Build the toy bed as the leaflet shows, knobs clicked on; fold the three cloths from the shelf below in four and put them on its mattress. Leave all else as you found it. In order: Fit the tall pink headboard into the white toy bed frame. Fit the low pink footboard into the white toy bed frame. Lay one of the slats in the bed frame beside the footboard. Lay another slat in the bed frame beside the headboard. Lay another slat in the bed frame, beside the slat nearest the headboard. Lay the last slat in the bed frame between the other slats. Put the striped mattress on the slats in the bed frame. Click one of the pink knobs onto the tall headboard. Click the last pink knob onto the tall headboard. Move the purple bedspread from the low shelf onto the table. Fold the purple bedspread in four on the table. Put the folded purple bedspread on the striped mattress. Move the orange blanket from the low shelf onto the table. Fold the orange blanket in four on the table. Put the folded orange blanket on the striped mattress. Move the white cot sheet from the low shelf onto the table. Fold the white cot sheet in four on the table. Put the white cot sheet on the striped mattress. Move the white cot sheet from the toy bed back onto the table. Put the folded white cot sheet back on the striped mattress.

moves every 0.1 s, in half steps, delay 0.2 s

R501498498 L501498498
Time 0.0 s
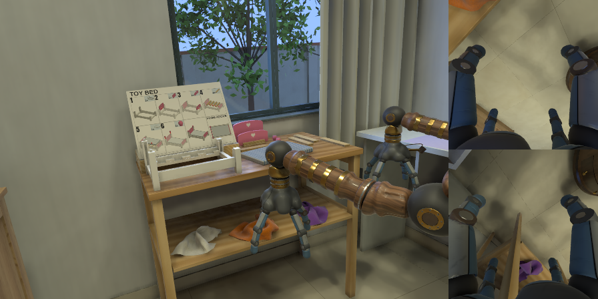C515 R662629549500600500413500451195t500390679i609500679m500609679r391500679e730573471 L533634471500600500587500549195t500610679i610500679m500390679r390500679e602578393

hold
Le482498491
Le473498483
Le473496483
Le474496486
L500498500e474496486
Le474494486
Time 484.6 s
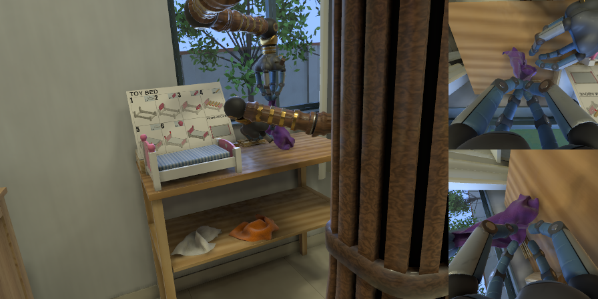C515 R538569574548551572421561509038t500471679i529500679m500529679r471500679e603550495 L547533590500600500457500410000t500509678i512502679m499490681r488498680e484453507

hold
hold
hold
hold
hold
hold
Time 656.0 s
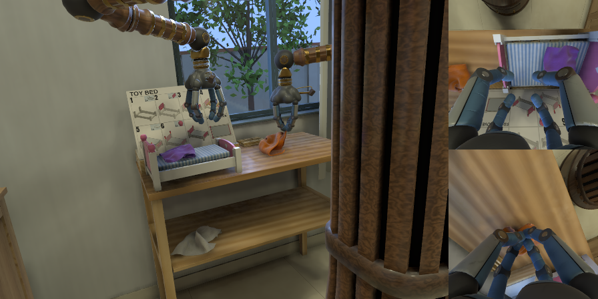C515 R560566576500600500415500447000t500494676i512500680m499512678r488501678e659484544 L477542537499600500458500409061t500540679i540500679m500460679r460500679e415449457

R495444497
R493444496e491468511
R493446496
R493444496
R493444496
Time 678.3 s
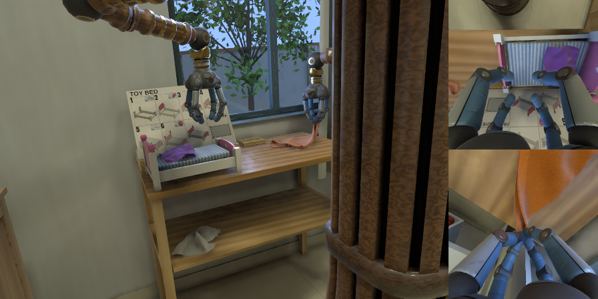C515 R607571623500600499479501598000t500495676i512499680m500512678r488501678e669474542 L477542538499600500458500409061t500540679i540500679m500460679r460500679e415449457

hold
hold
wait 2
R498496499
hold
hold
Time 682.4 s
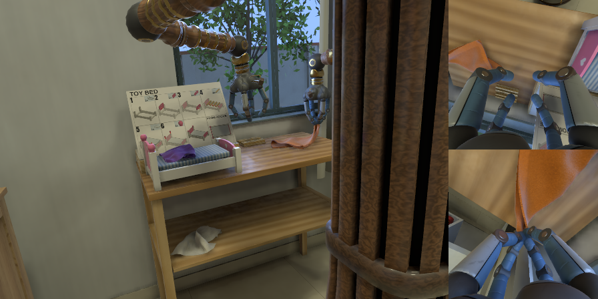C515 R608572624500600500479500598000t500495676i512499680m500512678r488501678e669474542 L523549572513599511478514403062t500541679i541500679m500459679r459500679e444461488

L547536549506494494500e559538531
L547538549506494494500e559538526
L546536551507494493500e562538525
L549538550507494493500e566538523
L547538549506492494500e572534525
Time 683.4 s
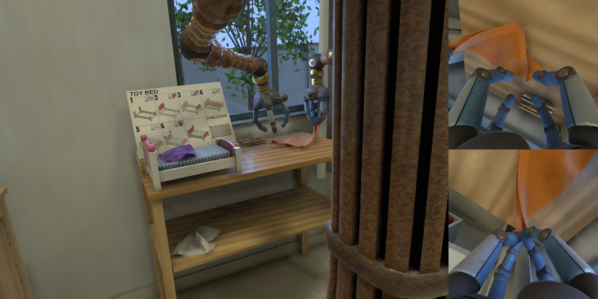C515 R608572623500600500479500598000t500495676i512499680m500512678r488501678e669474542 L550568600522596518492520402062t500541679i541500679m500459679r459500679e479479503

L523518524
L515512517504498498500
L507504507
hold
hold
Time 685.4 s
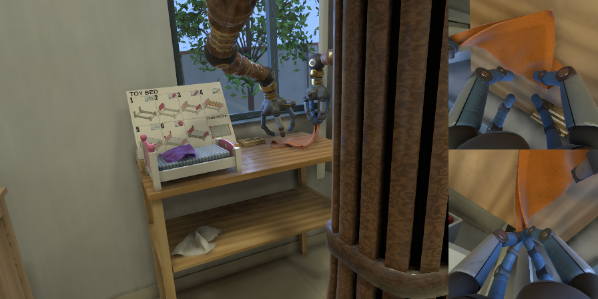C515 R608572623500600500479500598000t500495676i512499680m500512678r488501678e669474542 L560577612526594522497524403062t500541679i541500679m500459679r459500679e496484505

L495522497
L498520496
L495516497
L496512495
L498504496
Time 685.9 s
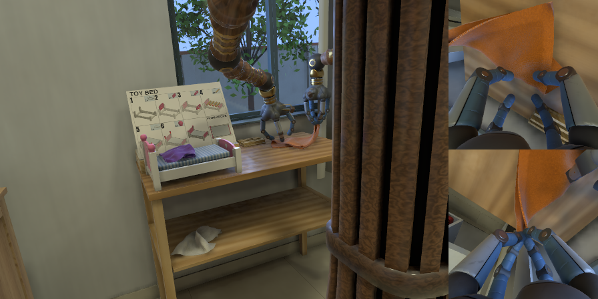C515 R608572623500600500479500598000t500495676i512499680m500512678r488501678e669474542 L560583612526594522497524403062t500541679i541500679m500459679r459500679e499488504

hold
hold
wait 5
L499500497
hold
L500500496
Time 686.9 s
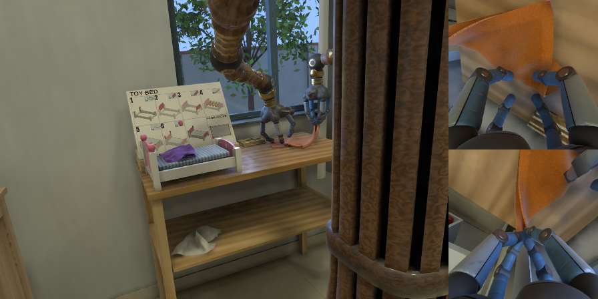C515 R608572623500600500479500598000t500495676i512499680m500512678r488501678e669474542 L559585612526594522497524403062t500541679i541500679m500459679r459500679e499489504

Lt500500501
L500500496
L499500497
L499502497
hold
hold
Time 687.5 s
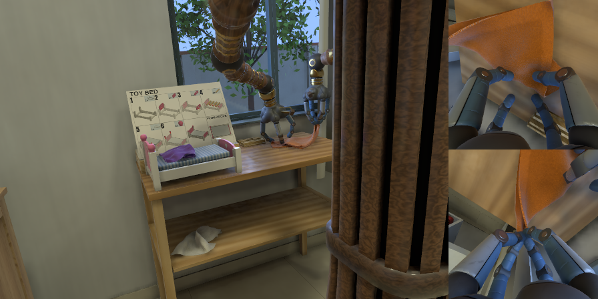C515 R608572623500600500479500598000t500495676i512499680m500512678r488501678e669474542 L559585612526594522497524403061t500540679i541500679m500459679r459500679e501489504

Lt500502500
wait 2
Lt500502501
hold
Lt500498501i495500500m500504500r504500500
L497502493t500496501i494500500m500505500r505500500
Lt500496500i494500500m500505500r505500500
L494502494t500495500i494500500m500505500r505500500
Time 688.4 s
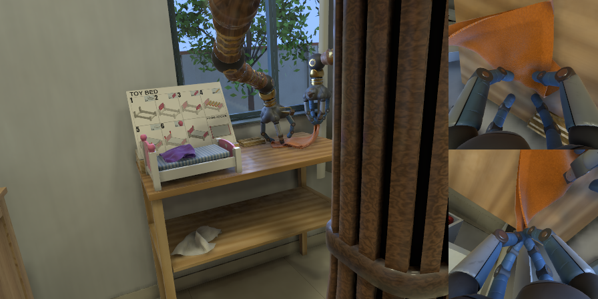C515 R608572623500600500479500598000t500495676i512499680m500512678r488501678e669474542 L559586612526594522497523403058t500538679i539500679m500461679r461500679e501489504

L494502494t500496500i494500500m500505500r505500500
L494502494t500496501i494500500m500505500r505500500
L496502495t500497501i494500500m500505500r505500500
L496504495t500497501i494500500m500505500r505500500
L494504494t500496501i494500500m500505500r505500500
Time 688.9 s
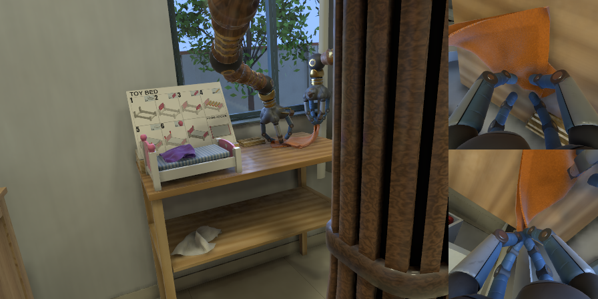C515 R608572623500600500479500598000t500495676i512499680m500512678r488501678e669474542 L559586611526594522497524403041t500529678i530500679m500468679r469500679e499490504

L494504494t500496501i494500500m500505500r505500500
L494504494t500496501i493500500m500506500r505500500
L494502494t500496501i493500500m500506500r506500500
L494504494t500496501i493500499m500506500r506500500
L494504494t500496501i493500499m500506500r506500500
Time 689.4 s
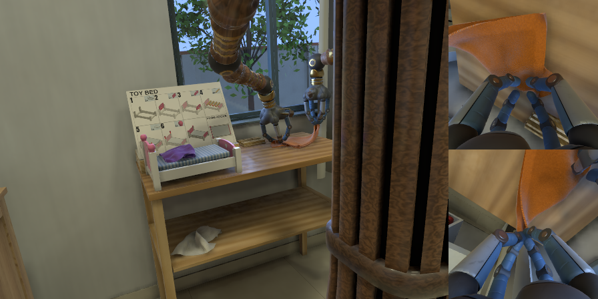C515 R608572623500600500479500598000t500495676i512499680m500512678r488501678e669474542 L558587611526594522497524403025t500520678i520500680m500476679r476500679e498490503

L494504494t500496500i493500499m500506499r506500499
L494506494t500496500i494500499m500507499r507501499
L495506492t500496500i494500499m500506499r507501499
L494506491t500501501i495500500m500506500r507501499
L493506493t500501500i494501501m499506499r503502498
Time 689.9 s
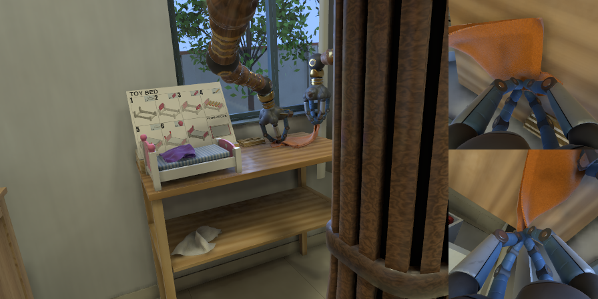C515 R608572623500600500479500598000t500495676i512499680m500512678r488501678e669474542 L557587610526594522497524403010t500513679i511500679m501483679r482498680e497490503

L493506493i492501501m499507499
L494506491i491500499m500508499
Lm500509500
L494506494m501511499
Lt500498499i492499496m501511496r506503497
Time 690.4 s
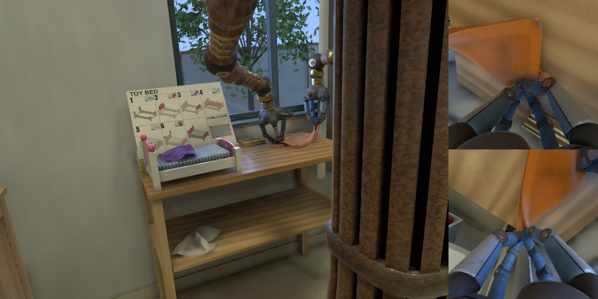C515 R608572623500600500479500598000t500495676i512499680m500512678r488501678e669474542 L557587610526594523497524403006t500513679i508500683m499488682r482497680e495491503

Lt500490495i479499489m502519486r517502491
Lt500483490i467499480m502528477r527502483
Lt500480487i462499475m502533473r531502479
Lt500481488m503532476r530503480
hold
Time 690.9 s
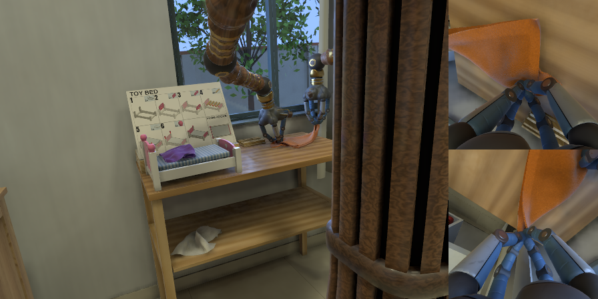C515 R608572623500600500479500598000t500495676i512499680m500512678r488501678e669474542 L557587610526594523497524403001t500512678i507501682m497492680r484497679e495491503

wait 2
L496502495
L496496495
L496490495
L496484495
L499476494
L500468496
L499466497
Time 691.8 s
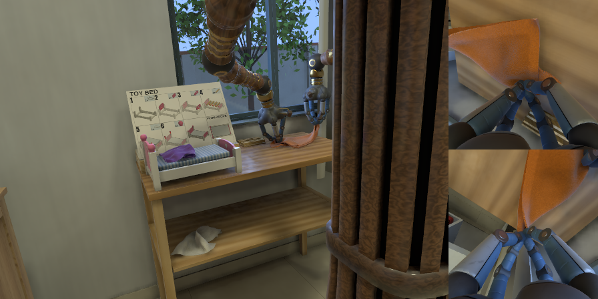C515 R608572623500600500479500598000t500495676i512499680m500512678r488501678e669474542 L556586609526594522497524403000t500512678i507501682m497492680r484497679e493490503

L498470496
L498476496
L499478497
L499482497
L499486497
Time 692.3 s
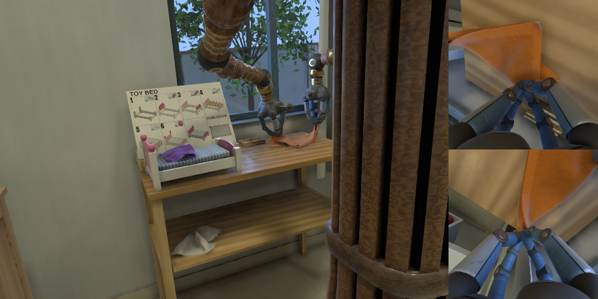C515 R608572623500600500479500598000t500495676i512499680m500512678r488501678e669474542 L556578609526594523497524403000t500512678i507501682m497492680r484497679e490487503

hold
hold
L499496494
hold
hold
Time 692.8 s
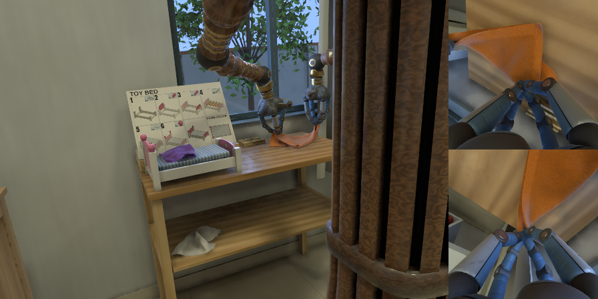C515 R608572623500600500479500598000t500495676i512499680m500512678r488501678e669474542 L556576609526594522497524403000t500512678i507501682m497492680r484497679e489486503

hold
L499498497
hold
hold
hold
R499490494 L497490493
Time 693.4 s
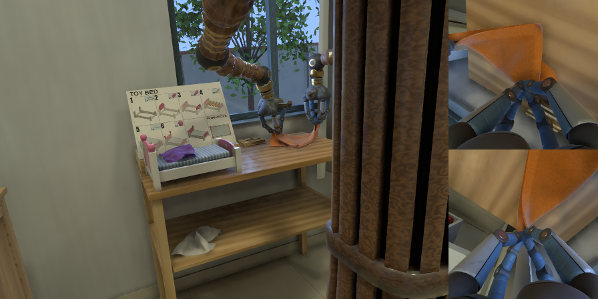C515 R608572623500600500479500598000t500495676i512499680m500512678r488501678e669474542 L556576609526594522497524403000t500512678i507501682m497492680r484497679e489486503

R498484492 L495482490501500503500
R497476486 L493474486500502504500e498482506
R496470483 L493468481497504505500e497478505
R496460483 L491458477495504504500e492476505
R496456481 L490452475494506506500
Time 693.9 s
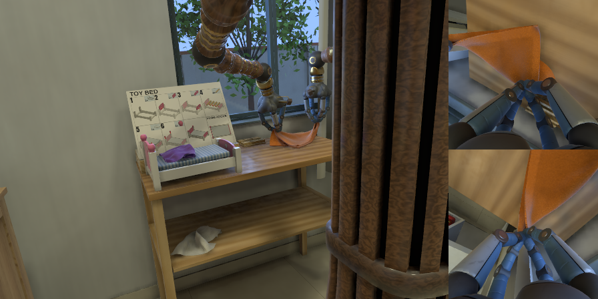C515 R608568622500600500479500598000t500495676i512499680m500512678r488501678e671472542 L555572607524595522496523403000t500512678i507501682m497492680r484497679e486483504

R495452478 L487448475496506507500
R495454478e508478498 L490448475496506507500
R495454478e503476502 L488450474496506507500
R495456478e506480499 L488450474496506507500
R495458475e506484499 L488454471494504506500
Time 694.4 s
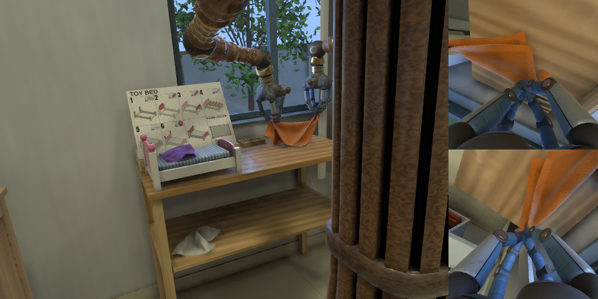C515 R607558617500600500479500598000t500495676i512499680m500512678r488501678e675466541 L553561602520596518490520402000t500512678i507501682m497492680r484498679e480475504

R494460472e506482499 L488454471494504506500
R493462470 L490456467495506508500
R496462469500498500500 L491458466495506508500
R495464466500494500500 L489462462494502506500e488476497
R494466465499492502500 L488464459495500504500e485474498
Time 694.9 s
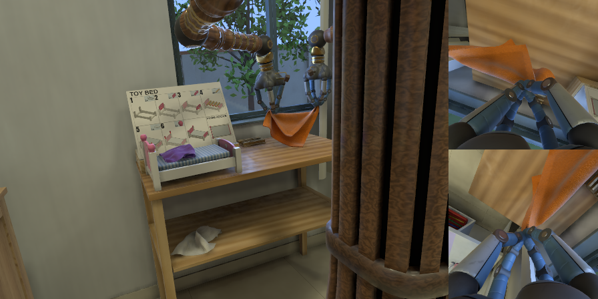C515 R605546610500600500479500598000t500495676i512499680m500512678r488501678e680460539 L550547593513598513484515402000t500512678i507501682m497492680r484498679e474467504

R493468462497492501500 L489466457495500504500
R494470461498492499500 L490468456495500504500
R493472460500492500500 L490470453494500506500
R494472458500492500500 L491472451494500506500
R495474456498492499500 L491472451494500506500
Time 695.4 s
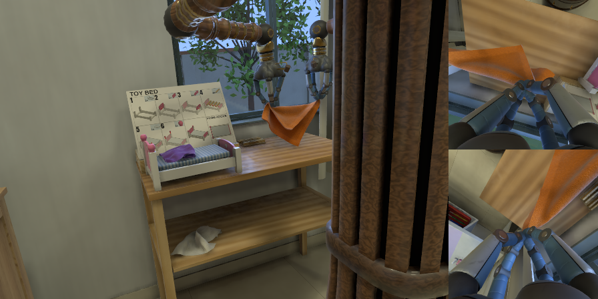C515 R604538601500600500473500596000t500495676i512499680m500512678r488501678e685455536 L547539583510599509483511402000t500512678i507501682m497492680r484498679e467460502

R493474455498492499500e508482495 L491472451495500504500e486478496
R494474458500492500500e509482494 L490474453495500504500
R494472458500492500500e510484492 L488472452492502505500
R493474455497492501500 L490472449492502505500
R494474458497492501500 L491474451494500506500
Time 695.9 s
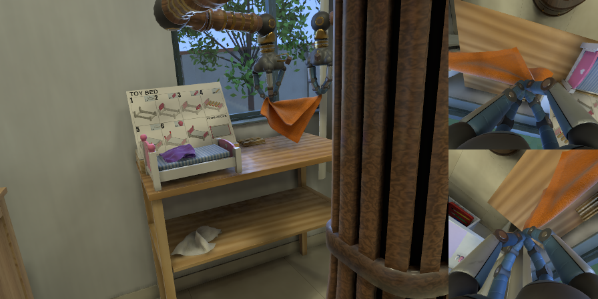C515 R602531589500600501465499594000t500495676i512499680m500512678r488501678e689450533 L544531569505600505483506402000t500512678i507501682m497492680r484498679e461453499

R494474465500494500500 L493474460
R494482468498496499500 L494482465496500502500
R495486475498496499500 L493486474496500502500e498488499
R496488483500496500500 L496488481496500502500
R499494490 L498494489
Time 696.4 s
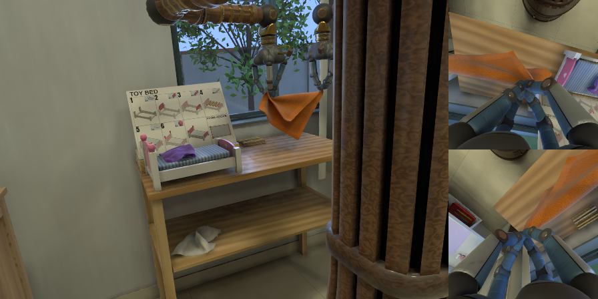C515 R601525580500600500460500591000t500495676i512499680m499512678r488501678e692447530 L542525559501600502482502402000t500512678i507501682m497492680r484498679e457450496

L499498494
hold
hold
hold
hold
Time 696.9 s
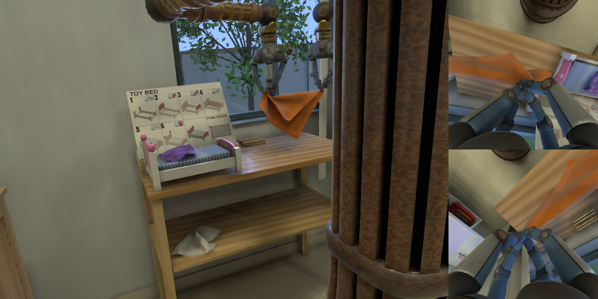C515 R601524578500600500458500591000t500495676i512499680m499512678r488501678e693446529 L541524557500600500482500402000t500512678i507501682m497492680r484498679e456448496

hold
hold
hold
hold
hold
